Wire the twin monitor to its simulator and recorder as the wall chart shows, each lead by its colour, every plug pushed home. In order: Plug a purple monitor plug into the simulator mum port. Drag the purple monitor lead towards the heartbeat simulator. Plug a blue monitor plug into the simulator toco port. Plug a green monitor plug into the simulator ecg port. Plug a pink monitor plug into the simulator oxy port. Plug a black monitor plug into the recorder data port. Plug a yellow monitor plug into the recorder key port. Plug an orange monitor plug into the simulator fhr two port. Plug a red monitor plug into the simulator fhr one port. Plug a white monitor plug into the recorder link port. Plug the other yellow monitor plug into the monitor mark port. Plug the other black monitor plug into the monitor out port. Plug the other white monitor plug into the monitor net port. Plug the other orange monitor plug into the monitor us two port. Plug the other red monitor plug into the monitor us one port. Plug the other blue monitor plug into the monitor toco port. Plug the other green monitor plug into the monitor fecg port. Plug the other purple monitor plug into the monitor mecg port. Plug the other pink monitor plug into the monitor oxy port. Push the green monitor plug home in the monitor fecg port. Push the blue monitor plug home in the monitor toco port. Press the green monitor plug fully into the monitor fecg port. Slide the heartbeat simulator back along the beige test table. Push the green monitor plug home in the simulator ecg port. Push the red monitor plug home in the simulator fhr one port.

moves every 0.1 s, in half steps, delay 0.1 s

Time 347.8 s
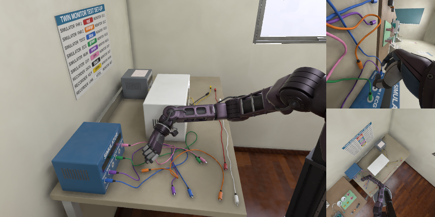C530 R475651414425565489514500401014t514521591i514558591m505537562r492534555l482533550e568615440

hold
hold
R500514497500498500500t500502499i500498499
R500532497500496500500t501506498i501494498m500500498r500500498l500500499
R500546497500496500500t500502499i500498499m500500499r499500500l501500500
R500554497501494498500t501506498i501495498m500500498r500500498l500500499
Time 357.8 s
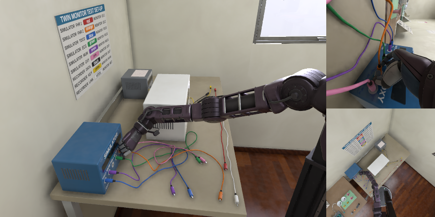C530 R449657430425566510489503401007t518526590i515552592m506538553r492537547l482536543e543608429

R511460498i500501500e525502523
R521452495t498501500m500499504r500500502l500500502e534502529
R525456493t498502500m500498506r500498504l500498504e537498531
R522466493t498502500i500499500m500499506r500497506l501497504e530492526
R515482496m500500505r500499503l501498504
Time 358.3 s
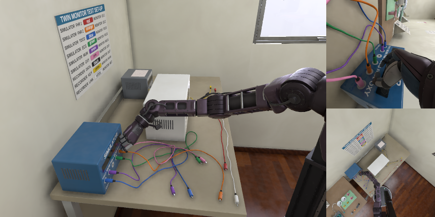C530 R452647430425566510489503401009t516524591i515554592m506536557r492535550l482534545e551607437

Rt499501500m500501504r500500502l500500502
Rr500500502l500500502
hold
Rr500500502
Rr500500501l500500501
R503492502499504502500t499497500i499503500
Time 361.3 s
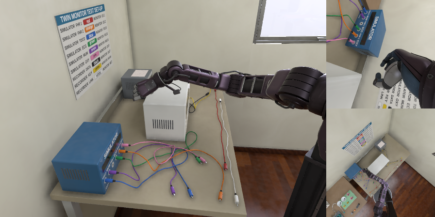C530 R471610470448565555429502430012t514522591i514556592m506537562r492534556l482533550e575597465

B456461451
B454459448
B453460448
B457463452
B463468459
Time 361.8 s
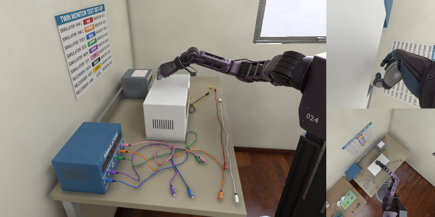C530 R500610528458566563417501444012t514522591i514556592m506537562r492534556l482533550e601597504

B473475468
R495498489 B483484480
B493493492
hold
hold
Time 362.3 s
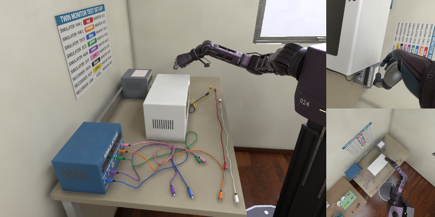C530 R516610552463566566413501451012t514522591i514556592m506537562r492534556l482533550e612597517

hold
hold
hold
hold
hold
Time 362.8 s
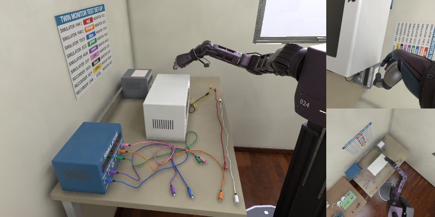C530 R516610552463566566413501451012t514522591i514556592m506537562r492534556l482533550e612597517

R513502509500504500500
R531508525500510500500
R549514538500514500500
R561520546500518500500
R572532554500522500500e544518487
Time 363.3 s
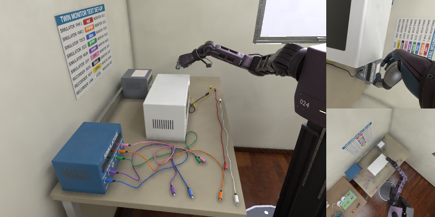C530 R523612558468566568410501457012t514522591i514556592m506537562r492534556l482533550e617600515

R582542558500524500500e546520484
R588552560502526501500e547526479
R590560556502526501500
R588564552501526498500
R588566552501526498500
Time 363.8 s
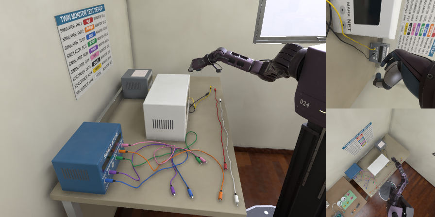C530 R545625574483566574402500478012t514522591i514556592m506537562r492534556l482533550e629606510

R588566552500526500500
R586566551500526500500e518518481
R585564550500526500500e512512486
R580560547501524498500
R567550540500520500500
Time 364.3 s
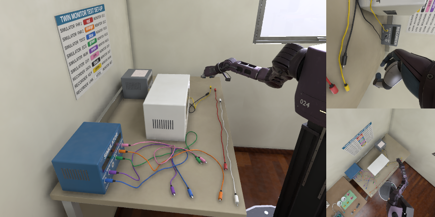C530 R568642588501566575400500501012t514522591i514556592m506537562r492534556l482533550e633611505

R556542532502516501500
R541532525503514500500
R530522516501510498500
R514508508
R504500501500502500500
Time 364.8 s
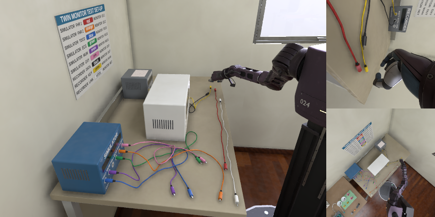C530 R581652596510566575401500513012t514522591i514556592m506537562r492534556l482533550e632612504

R500498497
hold
R500502497
R498516499
R498532499500498500500
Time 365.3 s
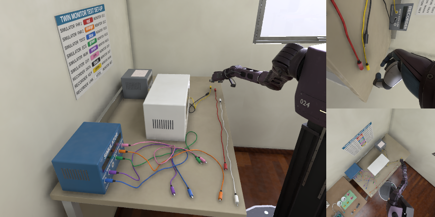C530 R581653596510566575401500513012t514522591i514556592m506537562r492534556l482533550e632613504

R497546500
R499554502500498500500
R498550499
R500538497
R505520496
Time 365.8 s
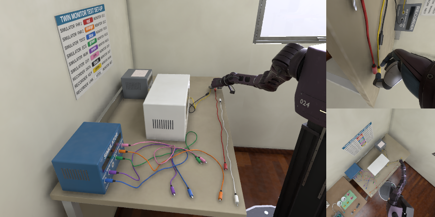C530 R581666597509566575401500512012t514522591i514556592m506537562r492534556l482533550e625615505

R511510495
R512508494
R506508495
R501506496
hold
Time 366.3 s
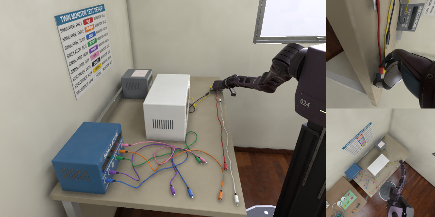C530 R583668597509566575401500512012t514523590i514556592m506537562r492534556l482533550e625616504

hold
Rt501505500i501495500
R500500497
Ri501494500
R501500496i500494500
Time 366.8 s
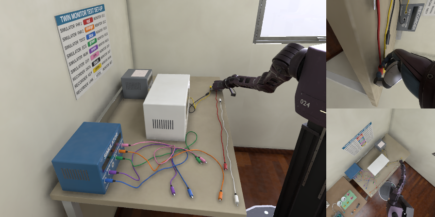C530 R583668597509566575401500512006t514527590i515553592m506537562r492534556l482533550e624616504

Ri501494500
Rt500501500i500496500
Rt500504497i501493496m500500499r500500499l501500499
Rt501512493i503487491m500500497r500500497l501500498
R501498496t502518489i504482486
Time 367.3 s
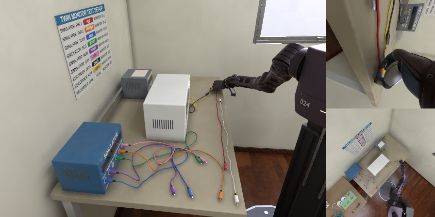C530 R583668597509566575401500512003t514527590i515549592m506537561r492534554l482533549e625616504

R501486496i504483488m500500497l501500498
R500470497m500500497r500500498l501500498
R498454496t502513493i503486492r500500498
R499448494t501509496i502490495m500500497r500500498l500500498
R499452494r500500498l500500498
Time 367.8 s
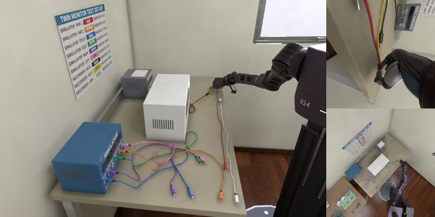C530 R583660597509566575401500512003t515528590i515549592m506537556r492533551l483533546e631613505

R498464496m500500498r500500498
R497480498m500500498r500500498l500501498
hold
R500496497503498500500
Rt502509496m500501499r500501499l500501499
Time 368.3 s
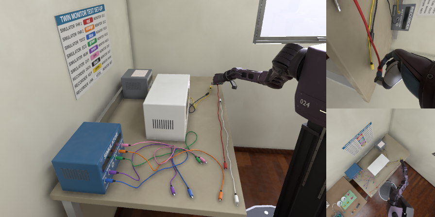C530 R583656597509566575401500512003t514528590i517549592m506537554r492533549l482534544e633611505

hold
hold
hold
Rr499501499
Re503486510
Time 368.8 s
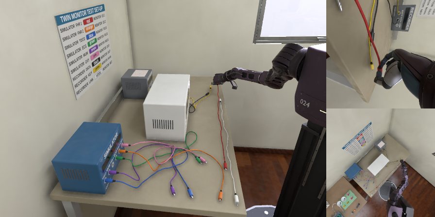C530 R583656597509565575401500511003t515528590i517549592m506538553r492534548l482535543e633611505

Re507476515
R499498492
R494496474499496502500
R492494453499492502500
R488494430500488500500
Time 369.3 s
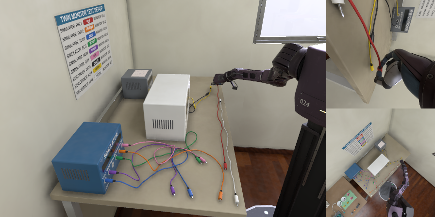C530 R582655593506566575400500509003t515528590i517549592m506538553r491535547l482535543e638610504

R485492411500484500500t502510495i500489493r500501500
R482490391499480502500t503512494i501487492
R480490376499478502500t503514493i499486490e559518444
R479490367497476500500t504516492i498485489
R479490367497474500500t504518490i501483487
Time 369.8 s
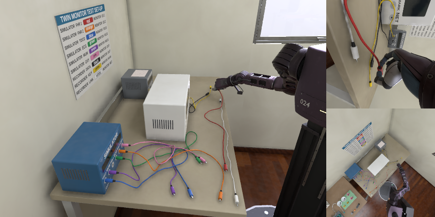C530 R578653565493566575400499492003t515527590i516548592m506538553r491536547l482535543e652616490

R477490366499474502500t504520487i504482486
R478490369499474502500i504482487e538506446
R478492369499474502500e535502451
R479492377499476502500t501520488e530500455
R482492397497480500500e523496467
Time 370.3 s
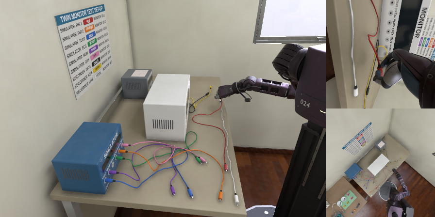C530 R573651532477566572404498471002t518528590i515548592m506538553r491536547l482535543e662619475

R484494415497484500500e522482486
R489496436499488502500e520478499
R491498454499490502500
R495498477t499515491i503486491r500501499l500501500
R497498490t499510494i502490494m500500499l500501499
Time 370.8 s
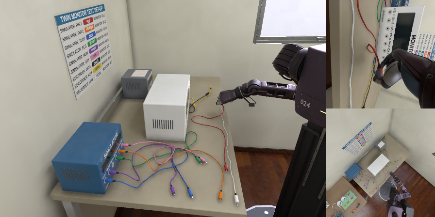C530 R570650517469566568408497461003t518528591i515548592m506538553r491536547l482535543e665616472

Rt499509495i502492495
Rt499509495
hold
Re502490511
Re507476525
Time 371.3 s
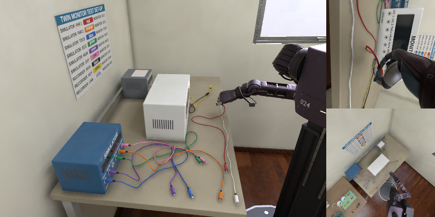C530 R570650517469567568408497461003t516528590i517548592m506538552r491537546l482536542e666615473

Re508468530
Re506474526
hold
hold
hold
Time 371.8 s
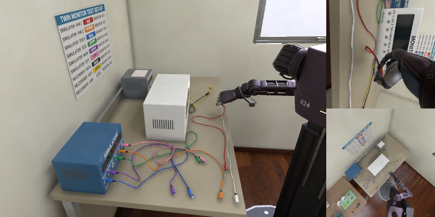C530 R570650517469567568408497461003t516528590i517548592m506538552r491537546l482536542e667610478

hold
B501501503
B505505514
B511511528
B517517543
R496498492501500498500 B521521555
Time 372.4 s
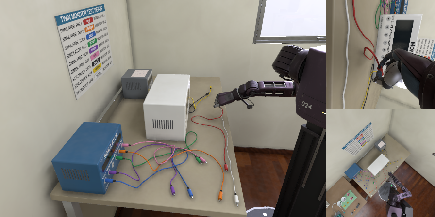C530 R561650506464567565411497454003t515528590i517548592m506538552r491537546l482536542e660611474

B524525565
B527527571
B528529575
B527528573
B526527570
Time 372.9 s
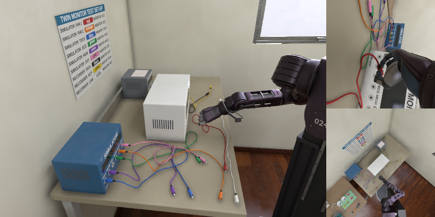C530 R534650463449567554425498433003t515528590i517548592m506538552r491537546l482536542e638611458

B523524563
B519520552
B515515539
B510509525
Rt502508496i500490494m500500501l500500501
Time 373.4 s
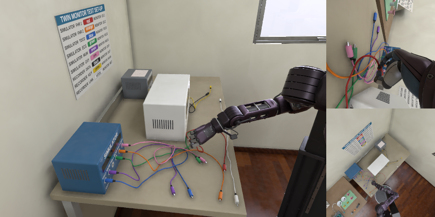C530 R523650431440567545438498422003t515528590i517548592m506538552r491537546l482536542e626610444

hold
R502500501
Rt501509496i502491495
hold
hold
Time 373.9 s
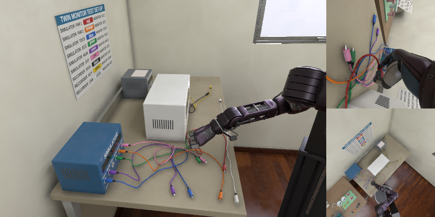C530 R522650431440567545438497421003t516527590i516548592m506538553r491537546l481536543e626611444

hold
hold
R481498492496496495500e475502511
R460498484493490490500e447506523
R435500478492484484500e416512529
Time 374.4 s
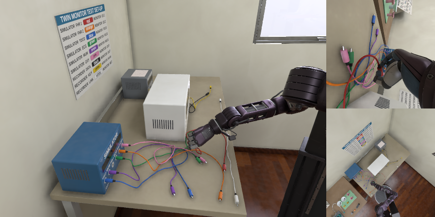C530 R519650430441570541441497419003t516527590i516548592m506538553r491537546l481536543e621611446

R418500474489480480500e395520524
R403498468487476481500t501510496i501490495e374522516
R392498462486474482500t501512494i502488493
R385498458489472487500t501514493i503487492
R385498458493472495500t501516491i503485490
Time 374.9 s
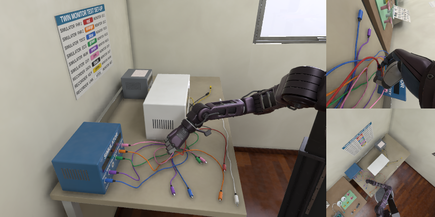C530 R493650421446582521459496409003t516527590i515548592m506538553r491537546l481536543e588613450

R385500458499472509500t502518490i504484489
R387500459503474520500t502520488i504482487
R395504462508476527500e408500464
R403508468508478527500
R419518479507484522500
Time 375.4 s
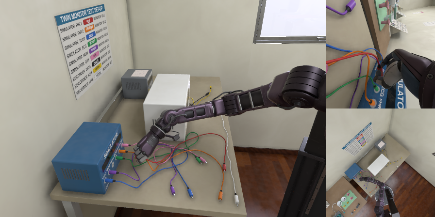C530 R464651411431572509482494402003t517528590i516548592m506538553r491537546l481536543e561612443

R436528489504492515500
R456532496
R474526499
R488514499
R498506499t501518489i504483488
